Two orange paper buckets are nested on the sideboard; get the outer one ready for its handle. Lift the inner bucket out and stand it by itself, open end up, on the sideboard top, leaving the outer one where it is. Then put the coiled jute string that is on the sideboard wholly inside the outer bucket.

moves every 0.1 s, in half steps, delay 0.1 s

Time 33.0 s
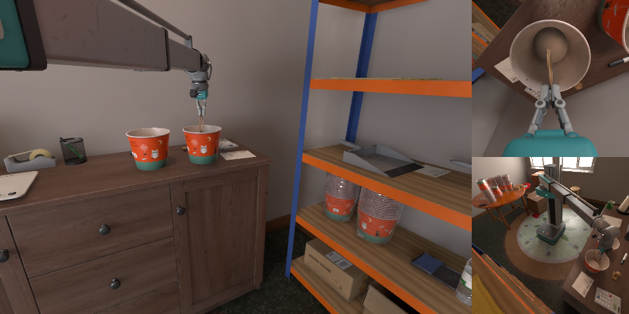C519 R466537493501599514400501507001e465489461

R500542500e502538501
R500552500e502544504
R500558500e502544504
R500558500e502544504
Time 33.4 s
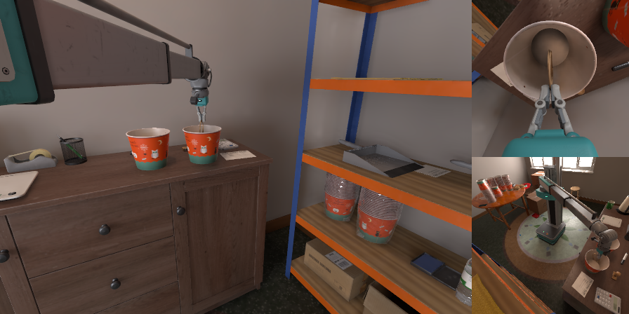C519 R466545493501599514400500507001e465497461

R500558500e502544501
R500556500e502544501
R500556500e502544501
R500556500e502544501
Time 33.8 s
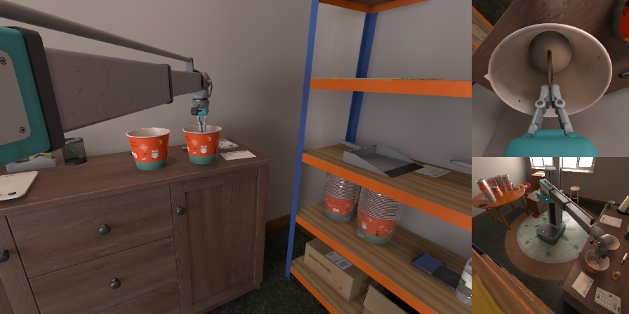C519 R466555493501599513400500507001e465507461

R500554500e502544501
R500548500e501544498
R500534500e501534498
hold
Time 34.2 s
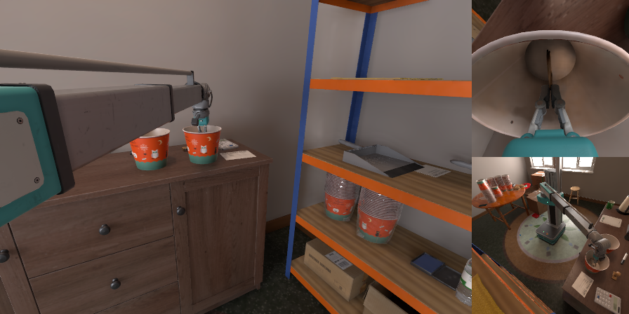C519 R466565493501599514400500507001e465517461

hold
hold
R500500500500500500539
hold
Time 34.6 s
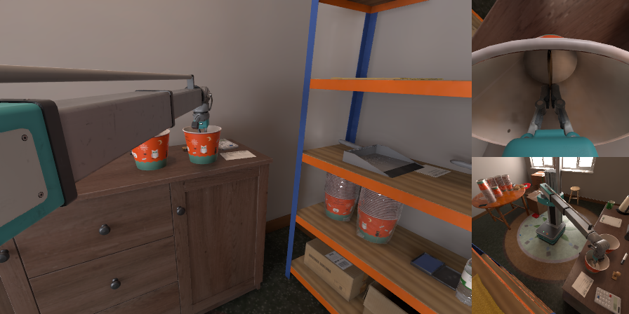C519 R466567493501599514400500507001e465519461

hold
hold
hold
hold
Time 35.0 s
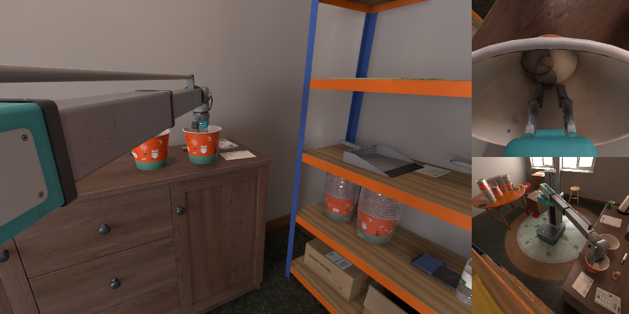C519 R466567493501599514400500507024e465519461

hold
hold
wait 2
R498498499
R498488499e500488500
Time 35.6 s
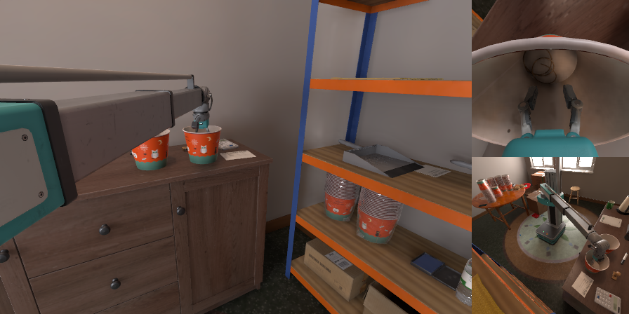C519 R466567493501599514400500507040e465519461

R500472500e502472501
R500456500e503460500
R500444500e501456498
R500440500e501456498
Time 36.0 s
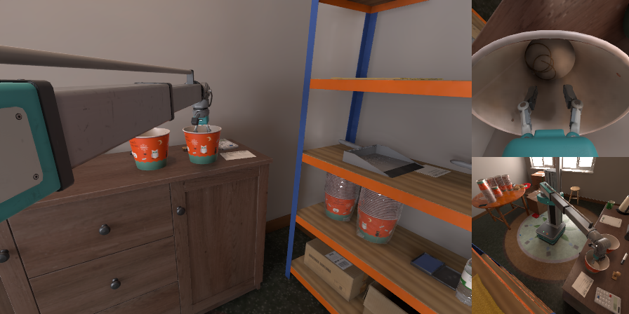C519 R466562493501599514400500507041e465514461

R500442500e501456498
R500444500e503456500
R500442500e503456500
R500442500e501456498
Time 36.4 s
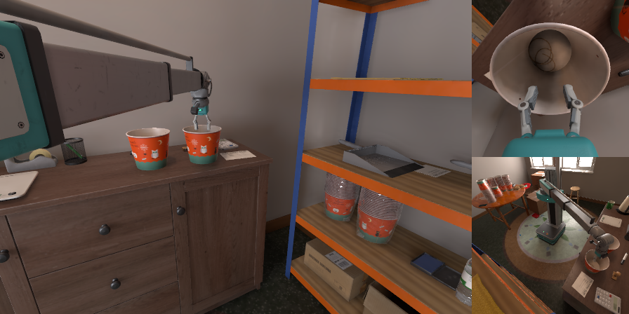C519 R466552493501599515400500507040e465503461

R500450500e502456501
R500464500e500464503
hold
hold
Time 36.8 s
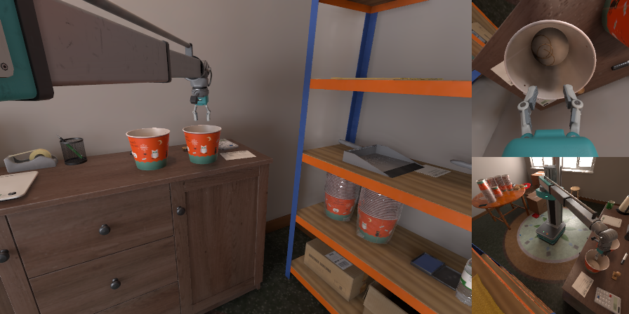C519 R466542493501599514400500507040e465494461

R500502500
hold
hold
R500498497504500501500
